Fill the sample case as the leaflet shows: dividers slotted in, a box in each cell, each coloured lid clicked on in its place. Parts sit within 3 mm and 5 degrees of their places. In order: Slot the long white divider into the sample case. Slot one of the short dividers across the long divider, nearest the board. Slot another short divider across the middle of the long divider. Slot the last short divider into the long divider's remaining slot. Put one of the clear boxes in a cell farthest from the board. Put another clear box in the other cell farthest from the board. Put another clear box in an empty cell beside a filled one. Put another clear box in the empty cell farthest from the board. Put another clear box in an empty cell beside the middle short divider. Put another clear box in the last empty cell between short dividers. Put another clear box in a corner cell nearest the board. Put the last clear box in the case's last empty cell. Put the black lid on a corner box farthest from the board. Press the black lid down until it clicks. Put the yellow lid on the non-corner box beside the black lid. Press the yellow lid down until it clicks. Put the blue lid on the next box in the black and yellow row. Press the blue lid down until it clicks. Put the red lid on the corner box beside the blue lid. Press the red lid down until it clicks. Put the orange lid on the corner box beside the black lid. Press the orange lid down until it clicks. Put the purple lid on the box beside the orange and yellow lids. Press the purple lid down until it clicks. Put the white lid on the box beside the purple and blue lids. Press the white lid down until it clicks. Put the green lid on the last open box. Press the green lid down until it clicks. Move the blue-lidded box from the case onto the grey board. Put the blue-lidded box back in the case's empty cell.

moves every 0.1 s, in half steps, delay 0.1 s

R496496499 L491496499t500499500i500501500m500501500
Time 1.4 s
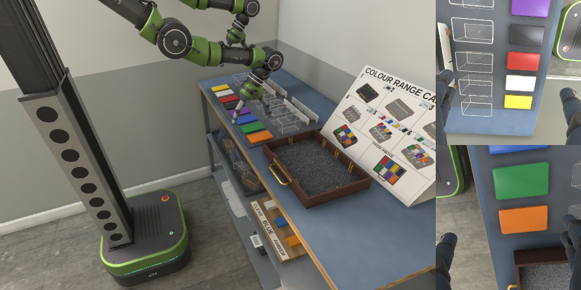C538 R518637465500600500596500529126t500425646i512574647m488574647e457551446 L509610554499600500404500471126t500575645i512426647m488426647e445524546

R501498488501502496500 L494504501501500496500t500491500i500509500m500509500
R512502469504506491500 L501520506503500490500t500488500i500512500m500512500
R520506438507512483500 L509540511507498480500t500489500i500511500m500511500
R525506407509516477500 L518558516509498470500t500489500i500511500m500511500
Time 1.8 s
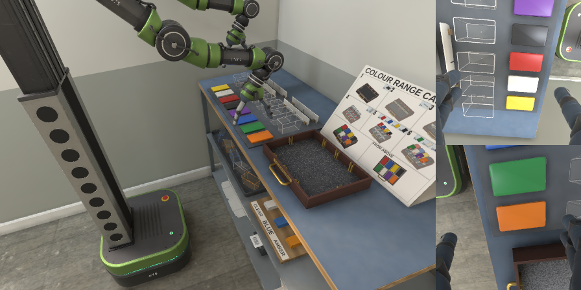C538 R520637462503600501596497528126t500425646i512574647m488574647e456552445 L510613555503600501404503471113t500566646i512436647m488436647e445524546

R517502384507520473500 L523568519513498462500t500489500i500511500m500511500
R505498370505522472500 L525570520512498459500t500489500i500511500m500511500
R486496366505524472500 L524564522513498458500t500489500i500511500m500511500
R471492366504524474500 L521558522513498458500t500489500i500511500m500511500
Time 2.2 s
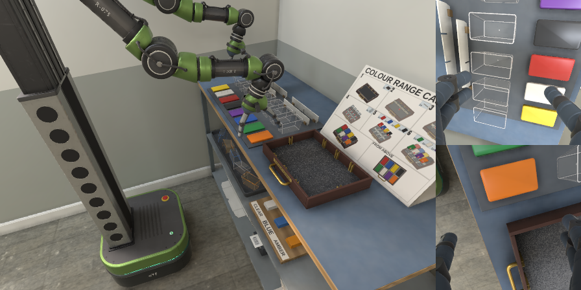C538 R523638443518598505597482516126t500425646i512574647m488574647e447561434 L515624559523597508408524470088t500553646i512448647m488448647e438536545

R455490371503524475500 L518546520511500461500t500489500i500511500m500511500
R440488378500522476500 L513534517508500469500t500489500i500512500m500512500
R424486386499522477500 L507518510505500479500t500489500i500512500m500512500
R413484395498522479500 L501508506504500488500t500488500i500512500m500512500
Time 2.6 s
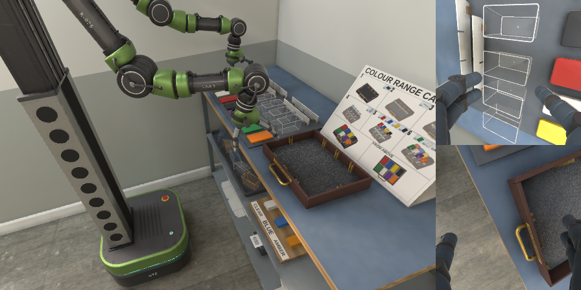C538 R516637421533594504594467502126t500425646i512574647m488574647e431570425 L519632562542590513415544472063t500540646i512461647m488461647e429547544

R402482407497522480500 L499502502t500488500i500512500m500512500
R392480417497520480500 L497500500t500487500i500513500m500513500
R384476428496520482500 Lt500487500i500513500m500513500
R380472438496520485500 Lt500497499i500502499m500502499
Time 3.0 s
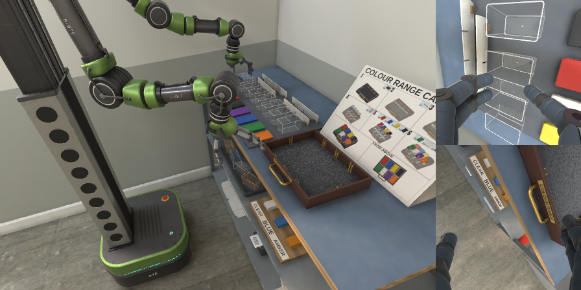C538 R501634405544590498590456491126t500425646i512574647m488574647e410576423 L519633562545588515416547472034t500526646i512475647m488475647e427550544

R376468450495520486500 Lt500489496i500509497m500509497
R373464460495520489500 Lt500495500i500505500m500505500
R372460469495518489500 Lt500488497i500509498m500509498
R375454479494518491500 Lt500481492i500515495m500515495
